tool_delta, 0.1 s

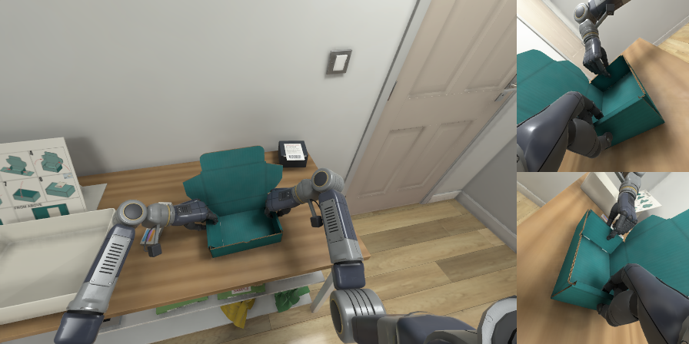R 55 613 421, -9 98 16, -99 -10 5, 0, tips 10 40 123, 17 56 123, 7 45 62, -10 43 56, -22 41 51. L -163 607 381, 26 94 22, -87 33 -36, 6, tips 15 -35 123, 16 -68 124, 7 -43 68, -10 -41 61, -22 -40 55. Base. Camera 658, 0 69 72, 100 0 0

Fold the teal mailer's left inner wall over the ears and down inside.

R502500507500501500500t507532484i503477488m500500501r500500500l500500500 L499499500501500500494t502484495i502514497m500500499r500500500l500500500 B500500500
